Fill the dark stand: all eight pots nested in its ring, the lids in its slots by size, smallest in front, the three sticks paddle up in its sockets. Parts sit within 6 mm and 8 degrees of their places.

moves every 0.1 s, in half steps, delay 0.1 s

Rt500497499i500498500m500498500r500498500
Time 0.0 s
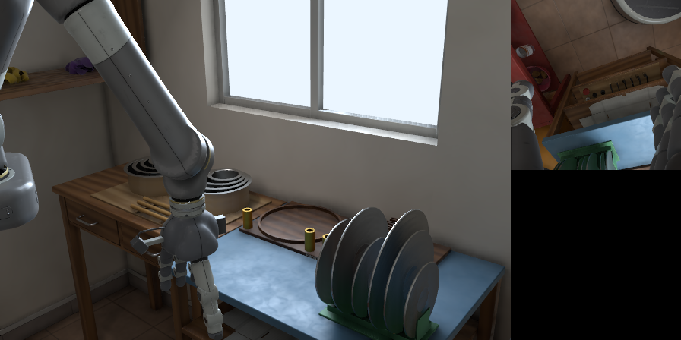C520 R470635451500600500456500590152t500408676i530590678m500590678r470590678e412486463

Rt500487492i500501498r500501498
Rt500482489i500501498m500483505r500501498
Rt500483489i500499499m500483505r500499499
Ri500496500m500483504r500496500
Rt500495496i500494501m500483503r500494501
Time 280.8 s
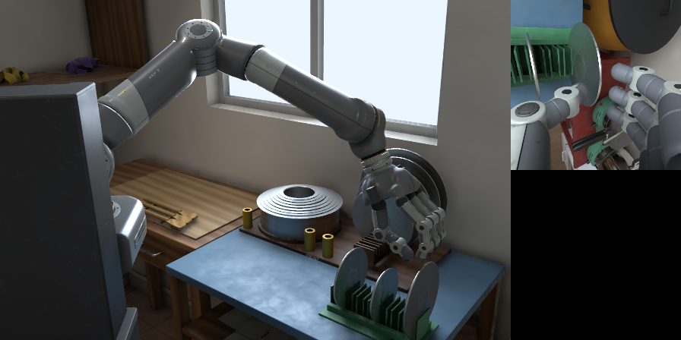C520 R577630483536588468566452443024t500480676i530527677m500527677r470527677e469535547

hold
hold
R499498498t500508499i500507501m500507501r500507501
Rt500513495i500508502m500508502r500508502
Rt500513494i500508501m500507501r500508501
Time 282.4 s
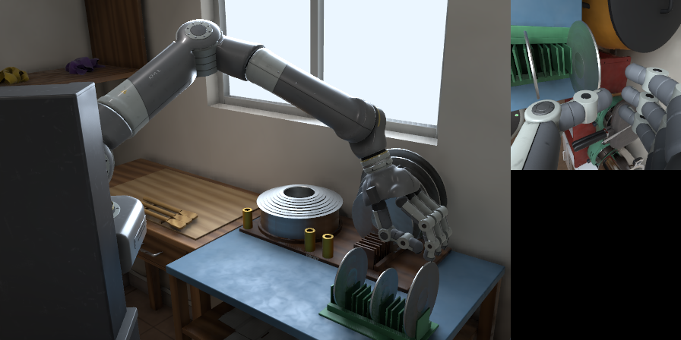C520 R577630483536588468566452442013t500507664i530544678m500544678r470544678e469535547

R501534502
R501540502
R502538499
R503532497
R504524494
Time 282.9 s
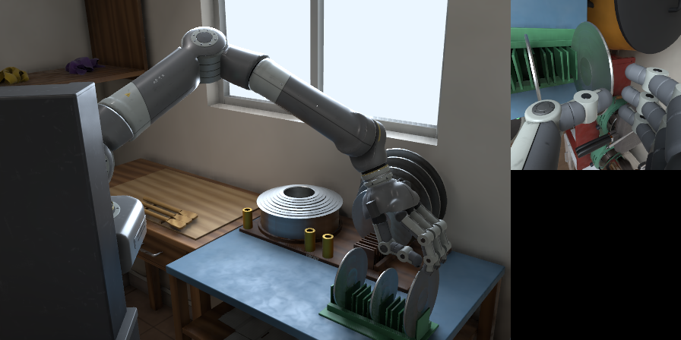C520 R577640483536588468565452442013t500507664i530544678m500544678r470544678e472540548

R506514494
R505506496
hold
hold
hold
hold
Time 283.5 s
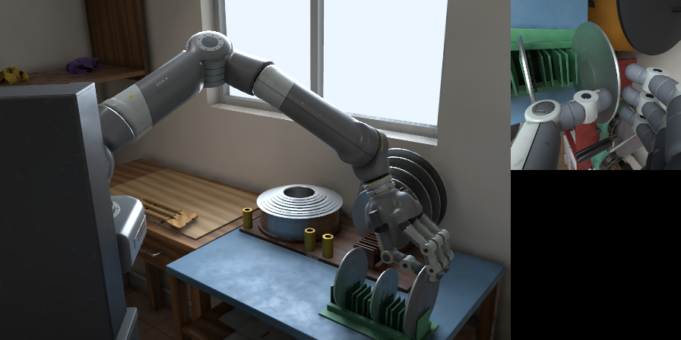C520 R578643482536588468565452442013t500507664i530544678m500544678r470544678e474541547

Ri500496501m500496501r500496501
Ri500492499m500492499r500492499
hold
Ri500492499m500492499r500492499
Ri500493499m500493499r500493499
Ri500493499m500493499r500493499
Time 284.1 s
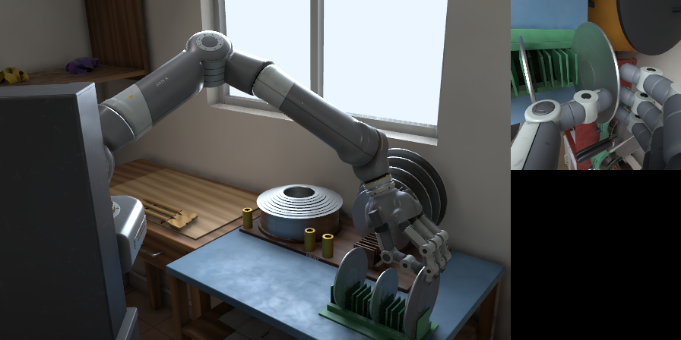C520 R578643482536588468565452442003t500507664i530534677m500534677r470534677e474541547

Ri500494499m500493499r500494499
Ri500494499m500494499r500494499
Ri500494499m500494499r500494499
Rt500500501i500494499m500494499r500494499
Rt500500502
Rt500501501
Rt500502501
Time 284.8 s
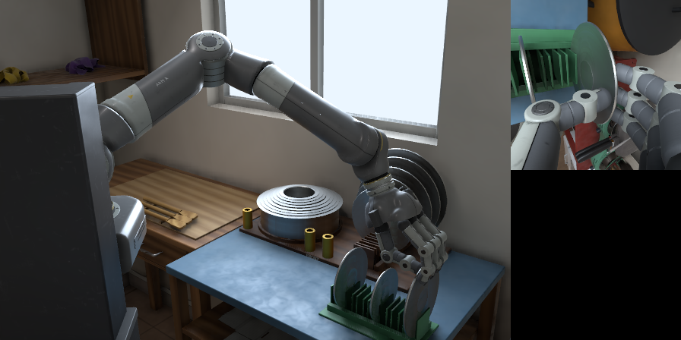C520 R578642482536587468565452442000t500507666i530527677m500527677r470527677e474541547

hold
R500500500t500502500
R498496501
R498488501
R500474500
R500462500
R498446501
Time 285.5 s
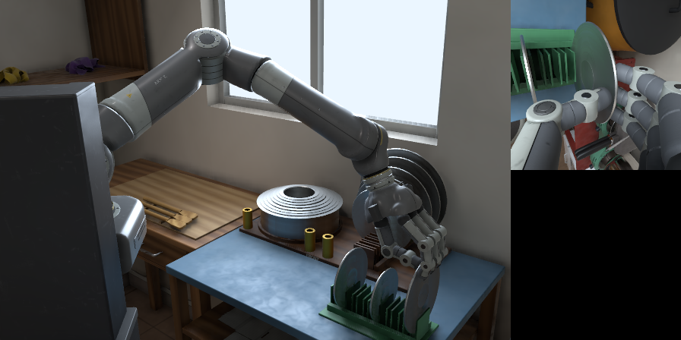C520 R578638482536588468565452442000t500507666i530527677m500527677r470527677e472538547

R499432503500498500500
R499428509500496500500e477468500
R498430513500492500500e477470500
R497442522500486500500e473464497
R496458531500482500500e473460490
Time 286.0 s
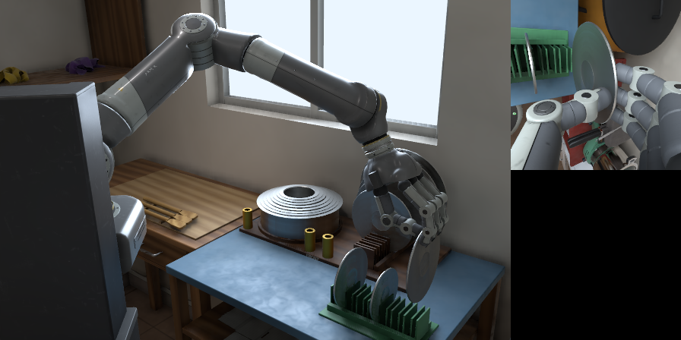C520 R577618486539587471570452448000t500507666i530527677m500527677r470527677e466529546

R495474540500476500500e473460488
R496488548500470500500
R496496554500466500500
R493500558500464500500
R494504560499462498500
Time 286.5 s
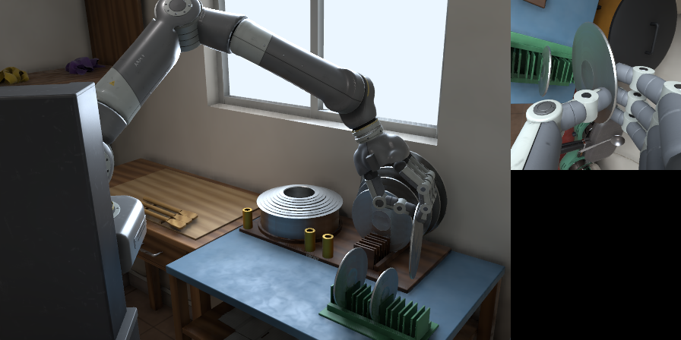C520 R576616499545587483581451468000t500507666i530527677m500527677r470527677e459518541

R494504561501462497500
R494506561502462499500
R495504559500462500500
R494504560500462500500
R494504561502462499500
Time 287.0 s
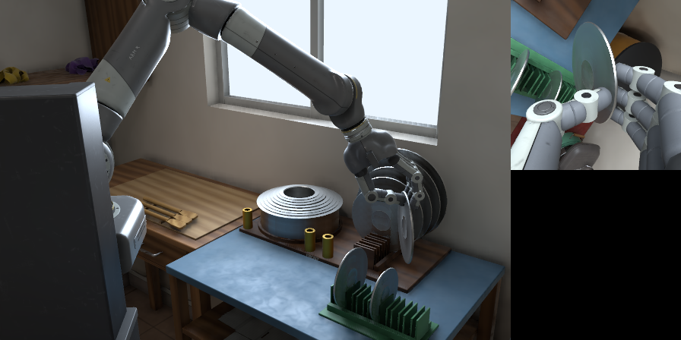C520 R575618516549587500587451500000t500507666i530527677m500527677r470527677e457508532

R494504561502462499500
R496504561502462499500e508486469
R496504561502462499500
R496506561502462499500
R496504561502462499500
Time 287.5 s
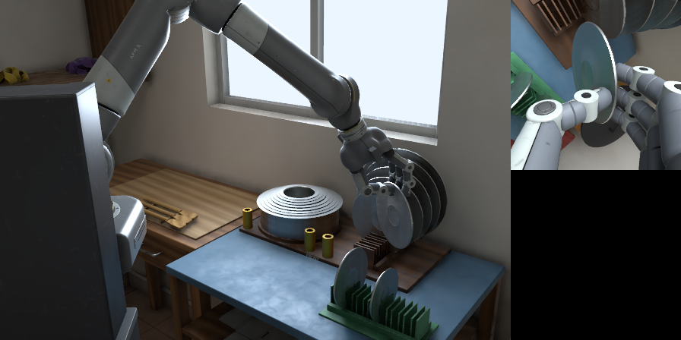C520 R574619534547587518581450530000t500507666i530527677m500527677r470527677e459504523

R495504559500462500500
R495506559500462500500
R497508556502464499500
R498510549502468499500
R496512544502472499500
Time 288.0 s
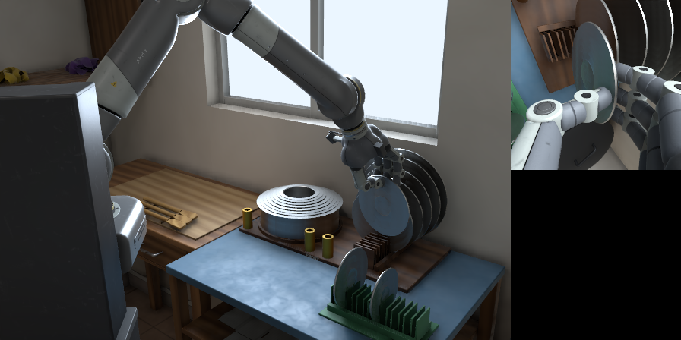C520 R573621550538586533566450556000t500507666i530527677m500527677r470527677e465506519

R497516535502480499500
R499518526502486499500
R499516515500490500500
R499512509500494500500
R499508503
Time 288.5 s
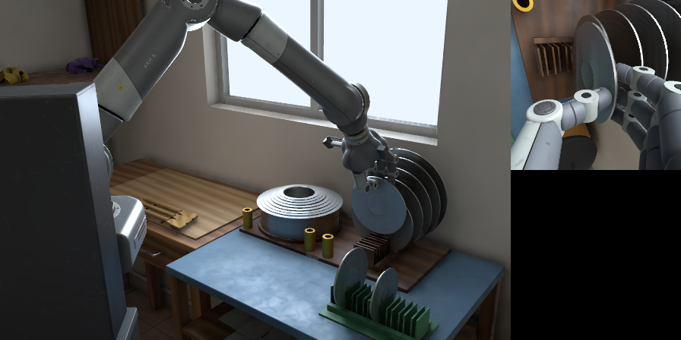C520 R572626557534586538558449564000t500507666i530527677m500527677r470527677e469509519

R498504501
hold
hold
hold
R500502500
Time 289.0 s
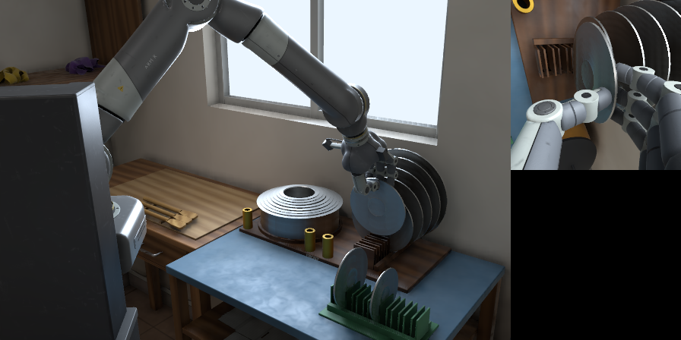C520 R572626557534586538558449564000t500507666i530527677m500527677r470527677e469509519

R499504498
R499506498
R499506496
R497506497
R497504499
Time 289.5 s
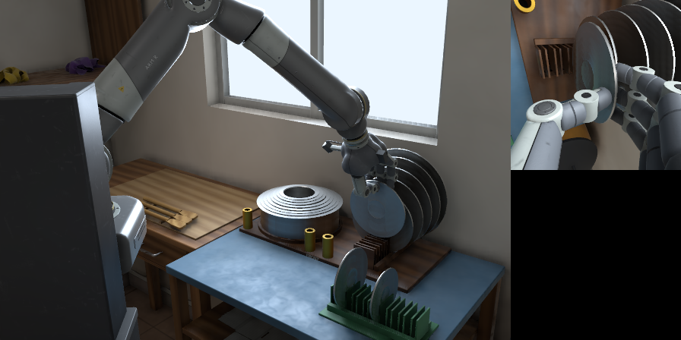C520 R572628556534586538558449564000t500507666i530527677m500527677r470527677e470509519

R500506500499498498500
R500510500
R500508500
hold
hold
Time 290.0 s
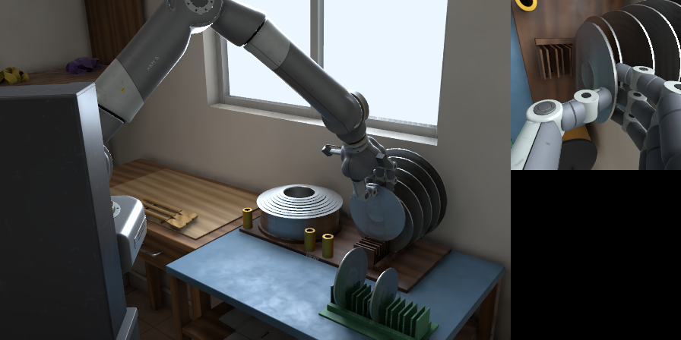C520 R572630556534586538557449565000t500507666i530527677m500527677r470527677e471510518

R500510500499500503500
R503522503496500506500
R504532505494500506500
R504536505493500505500
R501532502495500504500
R500526500
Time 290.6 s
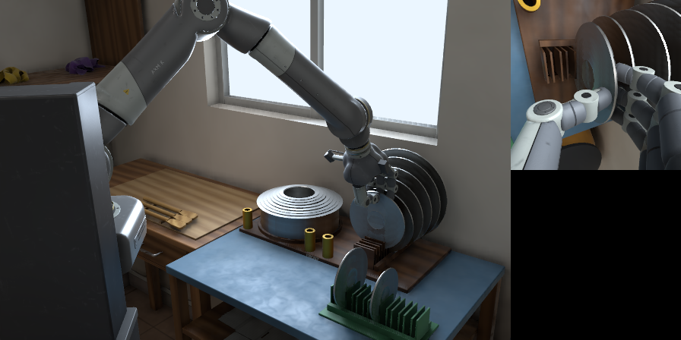C520 R572637557530589534559455567000t500507666i530527677m500527677r470527677e474516523

R499518498
R499512498
hold
hold
Rt500489506i500499500m500499500r500500501
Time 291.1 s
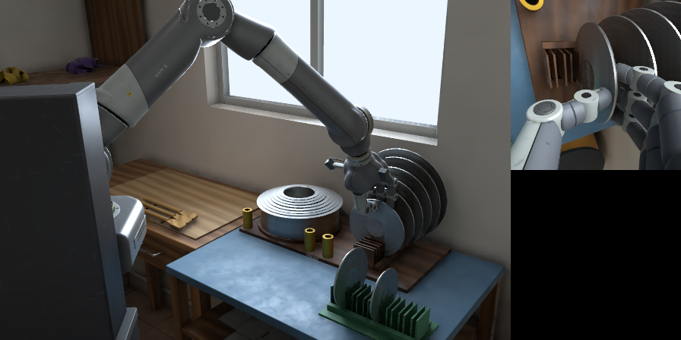C520 R572641557530589534559455567000t500507666i530527677m500527677r470527677e475517523

Rt500488507i500499500m500499500r500499500
Rt500488507i500499500m500500499r500499500
Rt500488506i500501500m500501500r500500499
Rt500491503i500501500m500501500
Rt500493501
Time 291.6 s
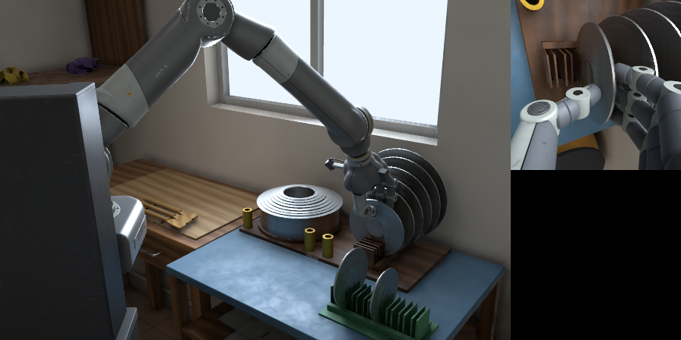C520 R572641557529589534559455567013t500491675i530527677m500527677r470527676e475517523

Rt500493500
Rt500493501
Rt500492501
Rt500494501
hold
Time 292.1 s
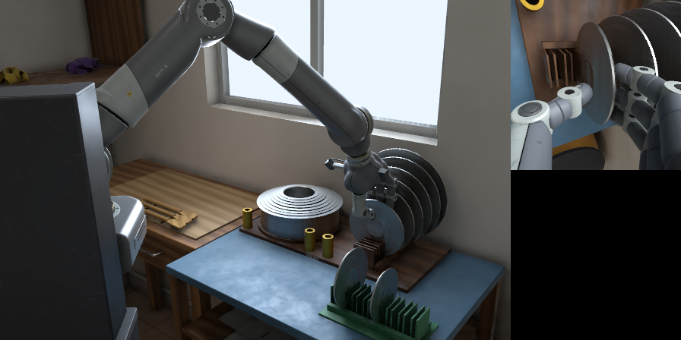C520 R572641557529589534559455567022t500481676i530527677m500527677r470527676e475517523

hold
R500486500
R500470500
R498448501
R497436499
